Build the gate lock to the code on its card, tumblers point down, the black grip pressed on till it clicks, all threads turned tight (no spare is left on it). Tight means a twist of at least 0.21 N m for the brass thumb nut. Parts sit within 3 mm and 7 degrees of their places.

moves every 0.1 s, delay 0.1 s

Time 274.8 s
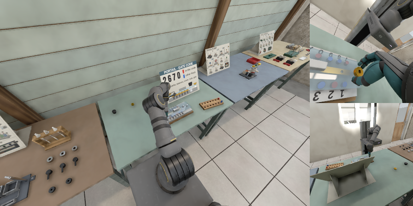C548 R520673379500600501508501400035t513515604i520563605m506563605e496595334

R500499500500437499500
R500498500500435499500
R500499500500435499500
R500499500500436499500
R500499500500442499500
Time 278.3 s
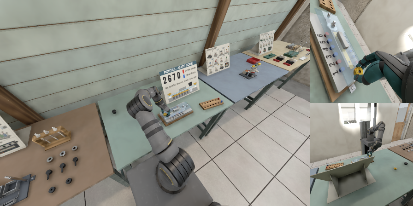C548 R520673379500600501579500439019t511523604i521553605m504555605e484588325

R500499499500506500500m501485493
R500499499500506500500
R500500500500506500500
R501500500500506500500
R501500500500507500500
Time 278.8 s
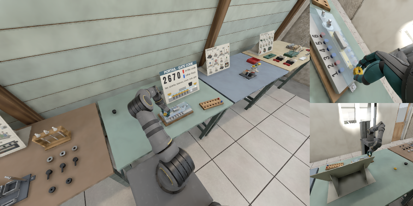C548 R520673379500600501574500433019t511523604i521554605m506555605e485589326

R501499500500510500500
R500499500500513500500
R500500500500516501500t511529487i497487495m499484492
R500500500500517501500
R500500500500517501500
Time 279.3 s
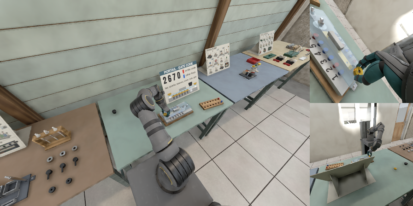C548 R520673379500600501563500422019t509523604i521554605m507556605e487591329

R500499500500517500500
R501499501500514500500t513529488m497483492
R501499501500511500500
R502499501500508500500
R502499502500507500500t514529487i497485494m500487494
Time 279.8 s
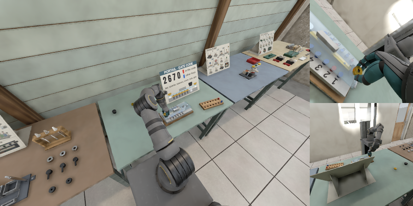C547 R520673379500600500549500413018t509523604i521555605m504552604e490593331

R503500502500506500500
R503500502501507500500
R503499502501510500500
R503499502500513500500t515529487i497484494
R503499502500512500500
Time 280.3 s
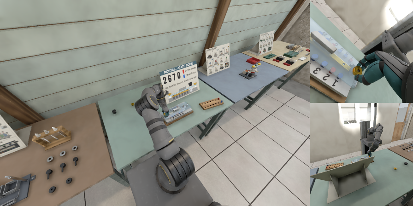C547 R520673379500600500539500408018t509524603i521555605m505553604e492594332

R501500501500498500500
Rt517529487
hold
hold
hold
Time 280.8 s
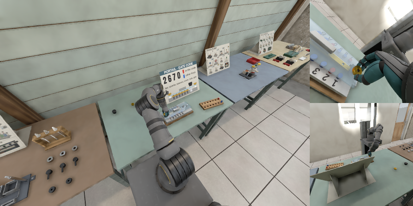C547 R519673378500600500541500409018t511523604i521556605m505553604e491594332

R501500500500500500500
hold
hold
R501500501
Rt514529487i496482494m500491496
hold
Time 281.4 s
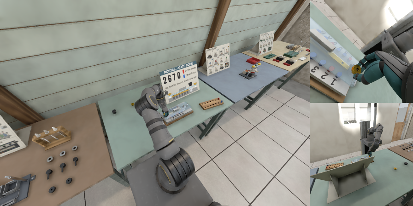C547 R519673378500600500542500409015t514524604i520556605m505548603e491594332

Ri497481493m500495498
Rt510524490i499483494m500496498
Rt504510497i500493498m500498499
Rt500499500i501500500m500501500
Rt500499500i500501500
Rt501498500i500502500m500502500
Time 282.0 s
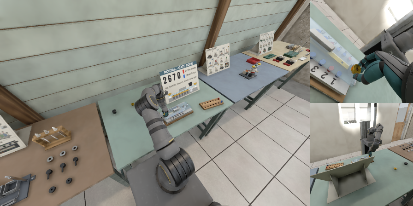C547 R519673378500600500541500409019t513522604i519558606m505549603e491594332

Rt502498500i499502500m500503500
Rt502496500i499504500m500506501
Rt500491500i500508500m501514502
Rt499491500i501505500m501516502
Rt498495500i501502500
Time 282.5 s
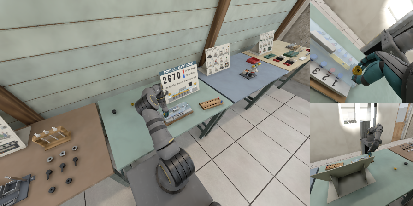C548 R519673378500600500541500409036t514515604i519565606m505561605e491594332

Ri501499500m500504501
Rt499501500m500499500
hold
R501498500
R501495500500501500500
R502490500
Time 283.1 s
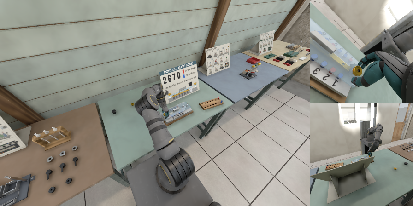C548 R519673378500600500541500409038t513514604i520564606m505565605e491594332

R501487500500500500500
R501488501500486500500
R500492500500468500500
R500496500500453500500
R500498500500445500500
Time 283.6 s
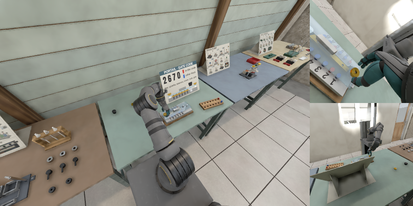C548 R520669378500600500562501421038t513514604i520564606m505565605e488589328

R500499500500442499500
R500499500500440499500
R499500500500440499500
R499499500500441500500
R499495500500455500500
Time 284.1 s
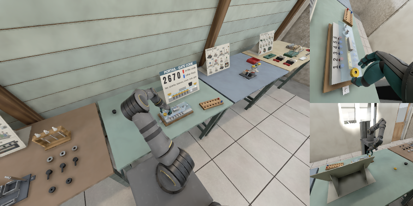C547 R520669379500600500599500488038t513514604i520564606m505565605e481578315

R500489499500472500500
R500486500
R500485500
R500489500
hold
